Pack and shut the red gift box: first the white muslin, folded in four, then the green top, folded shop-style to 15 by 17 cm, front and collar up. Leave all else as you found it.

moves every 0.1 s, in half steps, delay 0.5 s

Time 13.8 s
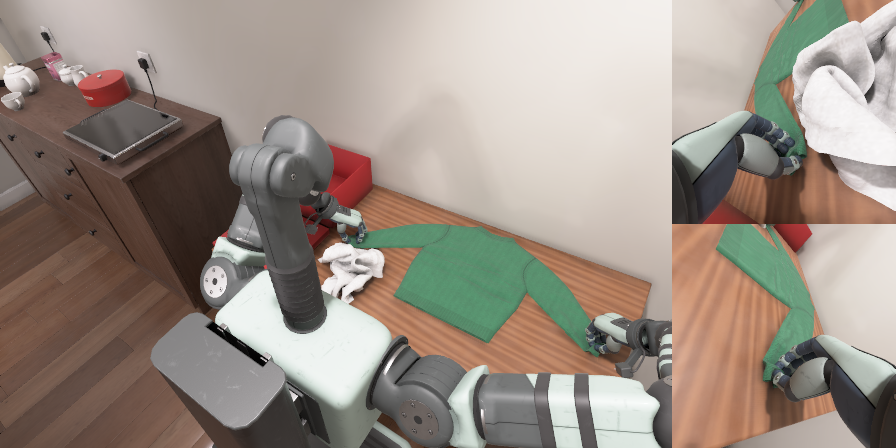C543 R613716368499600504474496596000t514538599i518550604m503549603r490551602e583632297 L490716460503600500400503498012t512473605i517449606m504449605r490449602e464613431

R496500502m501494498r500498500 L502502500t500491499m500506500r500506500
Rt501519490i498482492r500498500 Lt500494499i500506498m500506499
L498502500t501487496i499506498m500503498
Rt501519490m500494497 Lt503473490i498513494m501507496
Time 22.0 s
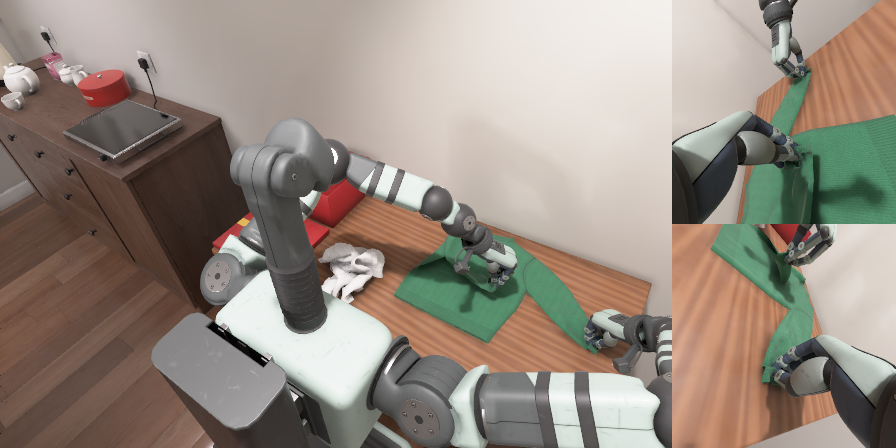C543 R613715370499600504474496596000t514540601i519548606m504546605r490540603e583632298 L570701404500600500401500512000t512465606i519456606m503458606r490461602e483624425

L523510489500502498500
L523510489
L523510487500502500500
L523508489500502500500
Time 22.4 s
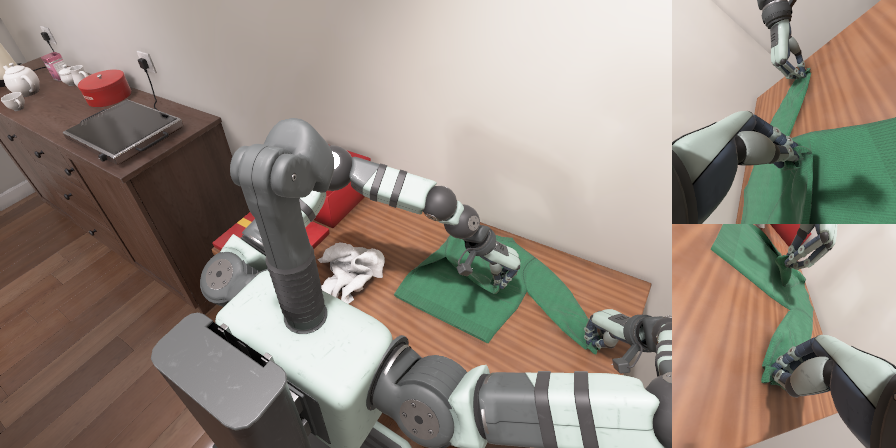C543 R613715370499600504474496596000t514540601i519548606m504546605r490540603e583632298 L571702403500600500401500512000t512465606i519456606m503458606r490461602e484630427

L521508489
L519506490500502498500
L515506492
L509504495
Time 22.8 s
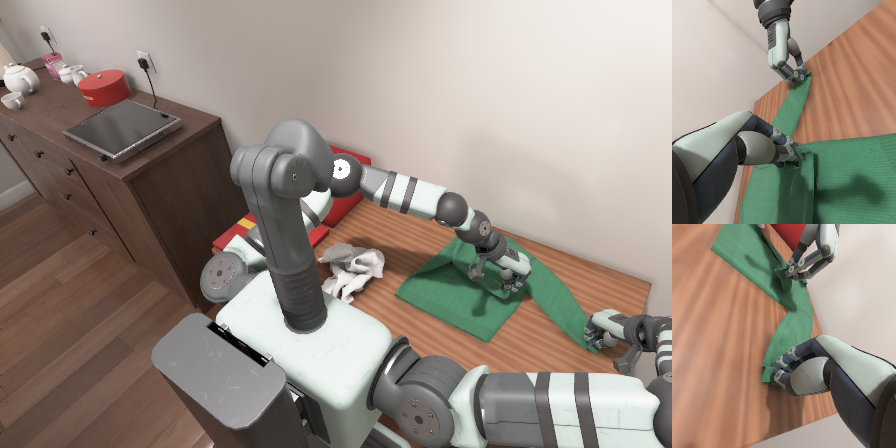C543 R613715370499600504474496596000t514540601i519548606m504546605r490540603e583632298 L577704400500600500401500513000t512465606i519456606m503458606r490461602e489633424

hold
hold
hold
hold
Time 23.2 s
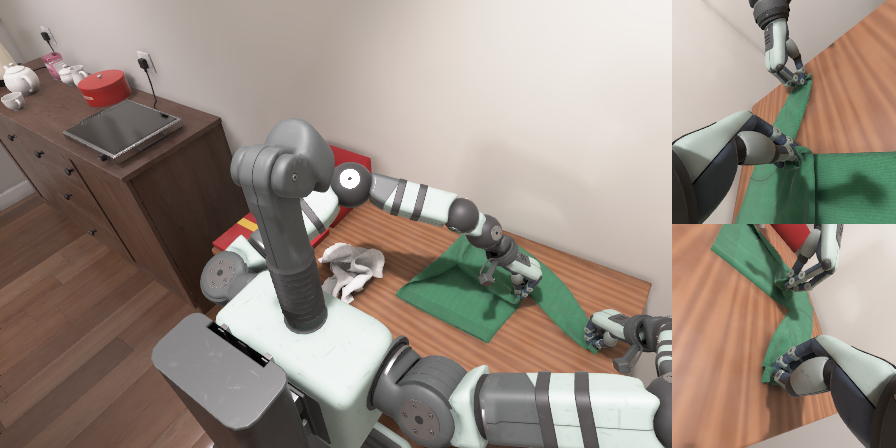C543 R613715370499600504474496596000t514540601i519548606m504546605r490540603e583632298 L582706398500600500401500515000t512465606i519456606m503458606r490461602e493636419

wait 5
L493490505502500500500
L487480508
L483474510504502498500
L483472512
L484470516504500498500
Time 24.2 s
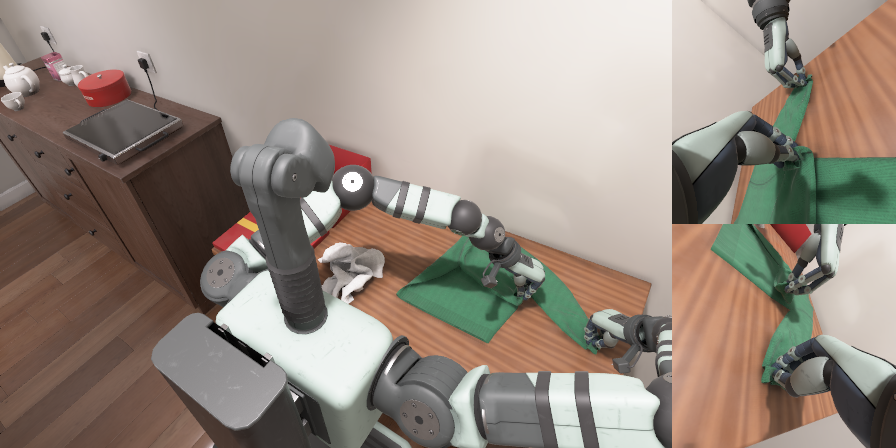C543 R613715370499600504474496596000t514540601i519548606m504546605r490540603e583632298 L583707398501600500401501515000t512465606i519456606m503458606r490461602e494637418

L482470516503500496500
L482468518503500496500
L484470520506500497500
L487470522506500497500
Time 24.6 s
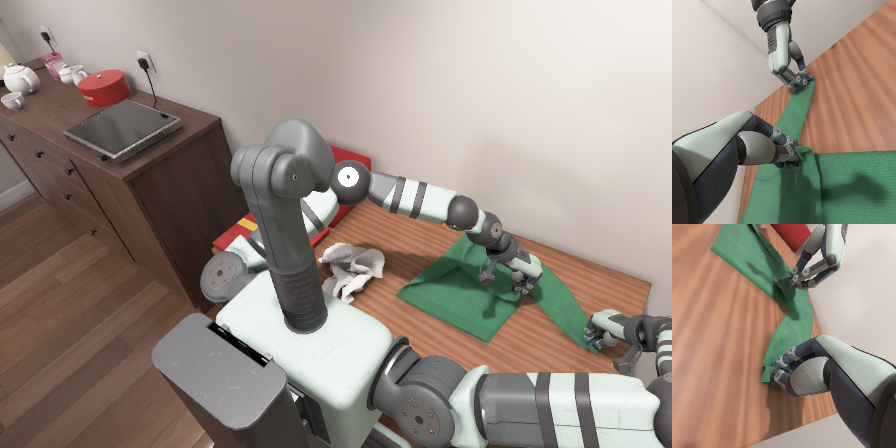C543 R613715370499600504474496596000t514540601i519548606m504546605r490540603e583632298 L581704399501600502401501515000t512465606i519456606m503458606r490461602e492634419

L489470524505500495500e484490514
L491472523505502495500
L493478523505502495500
L497482523507500495500
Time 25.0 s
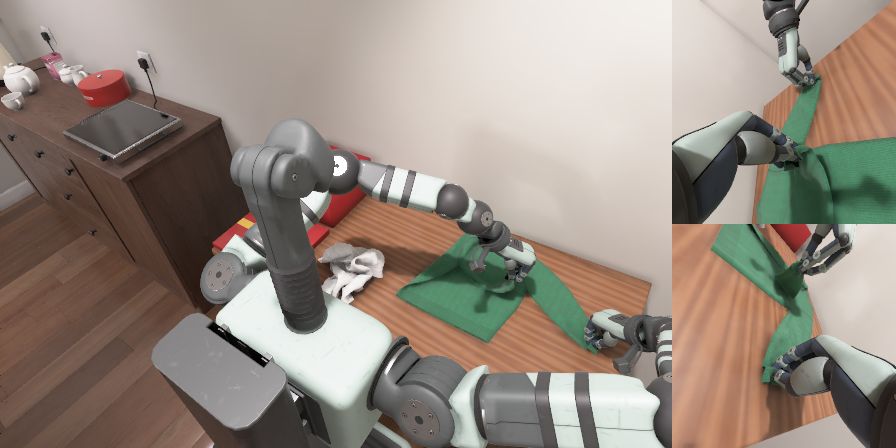C543 R613715370499600504474496596000t514540601i519548606m504546605r490540603e583632298 L578697403504600504401503516000t512465606i519456606m503458606r490461602e487629423

L501484524507500493500
L510488529509502489500
L515492536512502486500
L519494540514502484500
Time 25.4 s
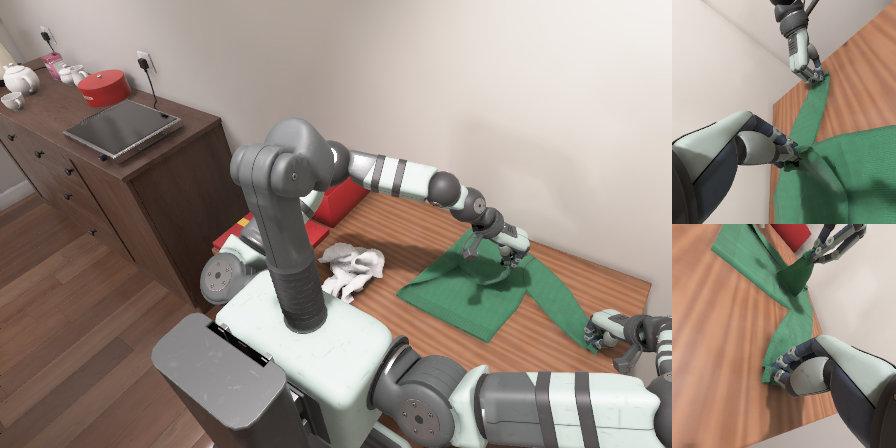C543 R613715370499600504474496596000t514540601i519548606m504546605r490540603e583631298 L577691408507599508401505516000t512465606i519456606m503458606r490461602e483625425

L521494538514504484500
L516498528510504487500
L512504515509502491500
L511510505507500493500
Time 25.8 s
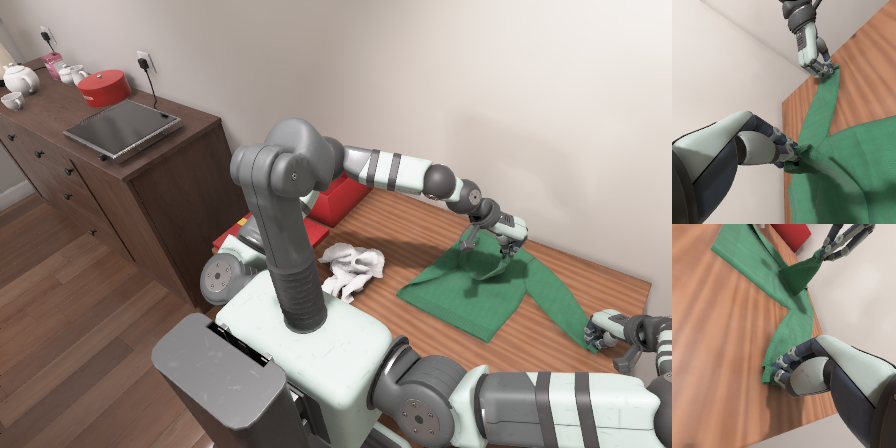C543 R613715370499600504474496596000t514540601i519548606m504546605r490540603e583632298 L577688414513598514402510518000t512465606i519456606m503458606r490461602e481624426

L514516498507500495500
L516520496507502495500
L517526494505502495500
L519530492505502495500
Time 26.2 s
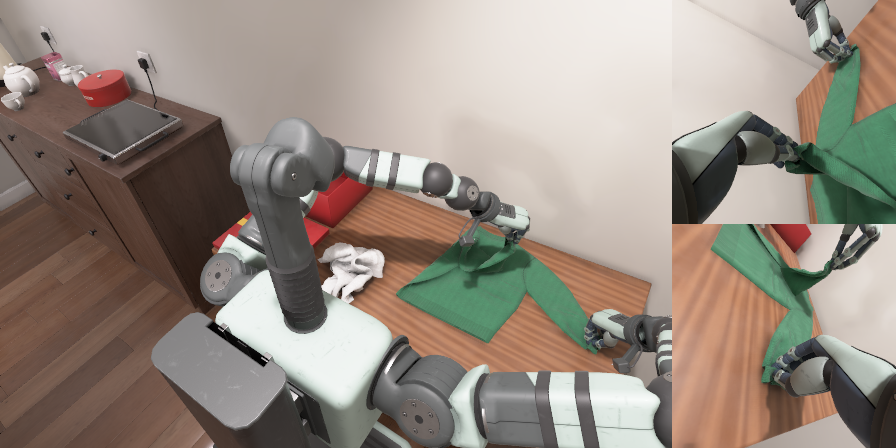C543 R613715370499600504474496596000t514540601i519548606m504546605r490540603e583632298 L582687422524594523404519521000t512465606i519456606m503458606r490461602e481625428

L521530489505500495500
L519532488505500495500
L518530486
L518530486504502498500
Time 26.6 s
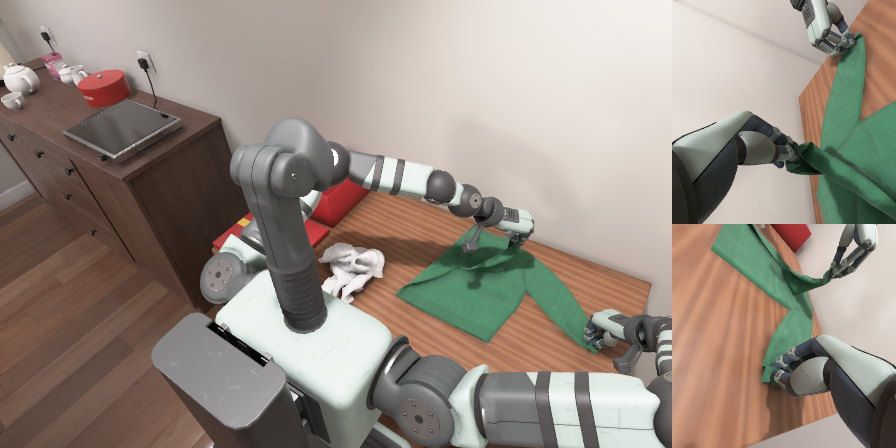C543 R613715370499600504474496596000t514540601i519548606m504546605r490540603e583632298 L586690423528592528405521523000t512465606i519456606m503458606r490461602e483628427

L516530486504502498500
L515528488504500498500e517532490
L513522490504500498500
L505512493
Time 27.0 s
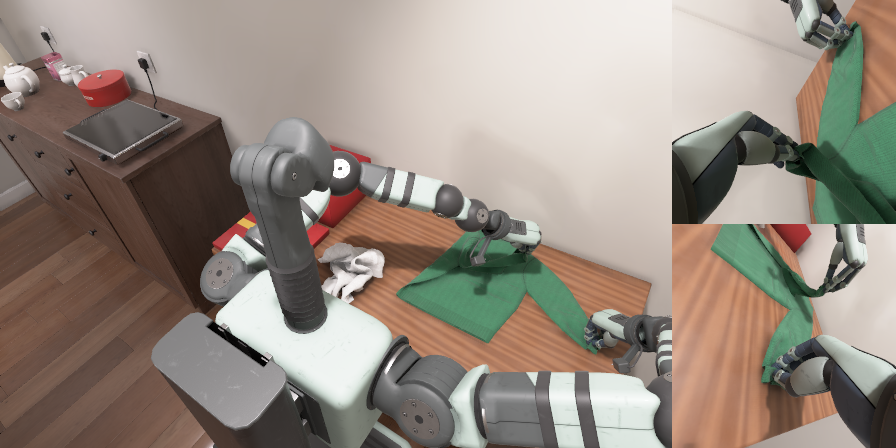C543 R613715370499600504474496596000t514540601i519548606m504546605r490540603e583632298 L591697421531590532406523525000t512465606i519456606m503458606r490461602e488633425

L500502498
hold
hold
L492492497498498500500
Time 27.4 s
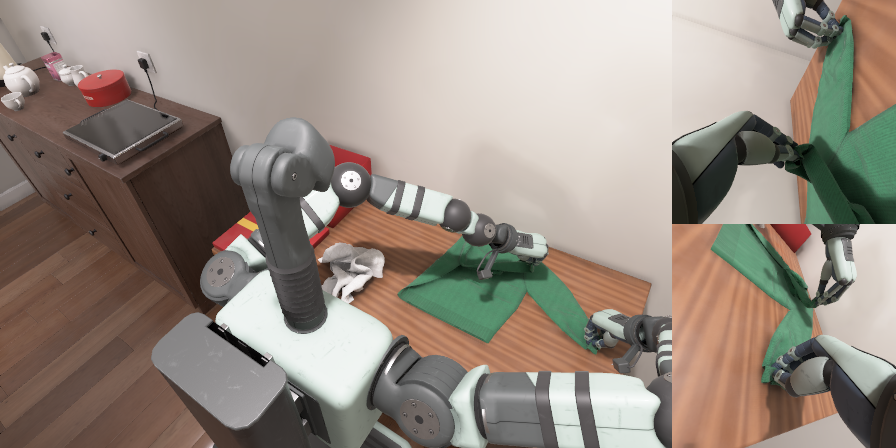C543 R613715370499600504474496596000t514540601i519548606m504546605r490540603e583632298 L595703418532589533406524526000t512465606i519456606m503458606r490461602e492639422

L483484494496496502500
L479480495494494503500
L477478493493494505500
L475476493493494505500
L471476494493492505500
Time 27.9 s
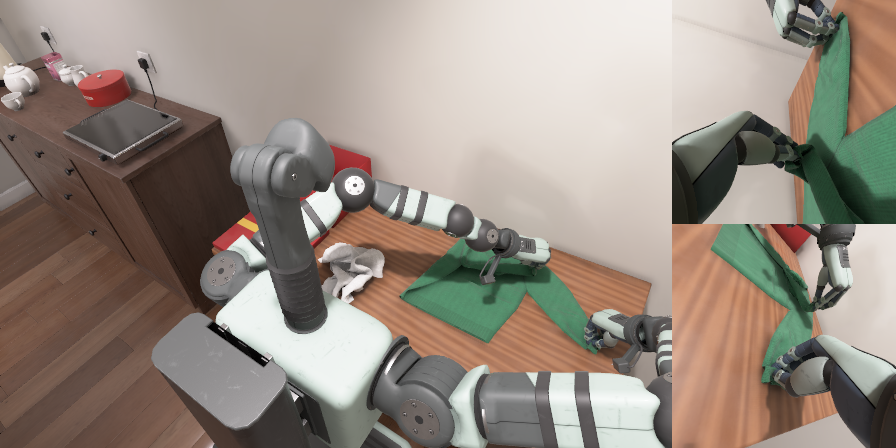C543 R613715370499600504474496596000t514540601i519548606m504546605r490540603e583632298 L596706417533588535407524526000t512465606i519456606m503458606r490461602e493640421

L469476494491490505500
L467476492491490507500
L465478492491490507500
L461482493489490507500
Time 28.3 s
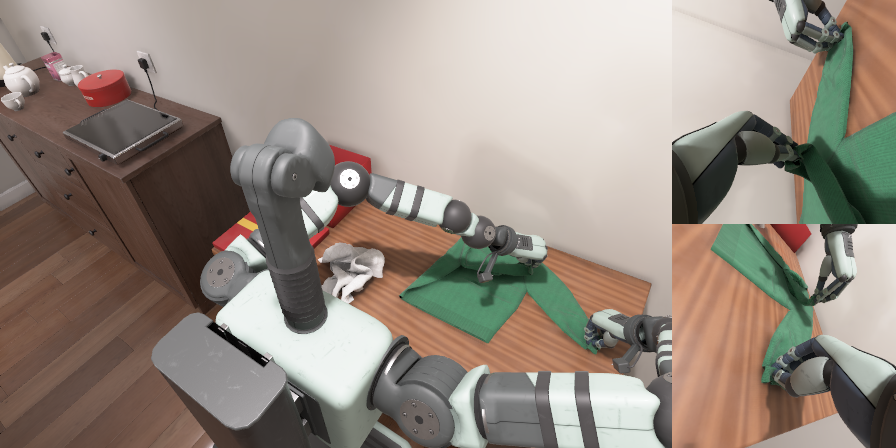C543 R613715370499600504474496596000t514540601i519548606m504546605r490540603e583632298 L592702416529590532405523522000t512465606i519456606m503458606r490461602e491636422

L457486495489488505500
L455488496489484505500
L451488498489480507500
L447490499489478507500
